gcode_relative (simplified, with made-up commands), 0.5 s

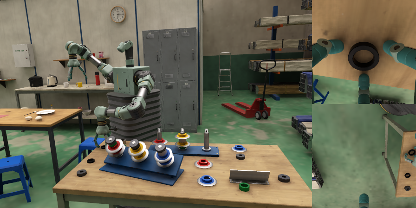R 373 -258 462, 0 0 -100, 0 100 0, 142, tips 0 -82 147, 71 41 147, -71 41 147. L 410 150 18, 0 0 -100, 21 98 0, 63, tips 0 38 147, 35 -20 147, -35 -20 147. Base. Camera 1230 1572 647, -67 -71 -21, -72 69 -5

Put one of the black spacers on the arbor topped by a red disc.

T1 G91 G1 X-0.2 Y-0.3 Z0.0
T2 G91 G1 X-0.3 Y-0.3 Z-2.6 A0.0 B0.0 C0.0 S28.7
T2 M100 (thumb) 0.0 -6.2 -1.1
T2 M100 (index) -5.8 2.9 -1.3
T2 M100 (middle) 7.7 4.8 -1.6
